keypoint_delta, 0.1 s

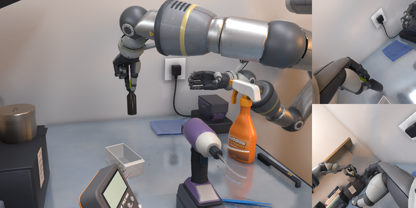R 147 210 915, -45 -3 -89, -89 -8 45, 58, tips 13 4 104, 18 74 105, 3 75 105, -10 76 102, -23 76 91. L -65 206 805, 0 100 0, 32 0 -95, 7, tips 12 -29 104, 20 -47 105, 5 -50 106, -9 -36 47, -18 -35 43. Camera 413, 0 30 95, 100 0 0

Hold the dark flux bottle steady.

R500500500504500498496500502t500500500i500500500m500501500r500500500l500500500 L537479528493500506507500494t501486496i499507497m500508497r500500500l500500500
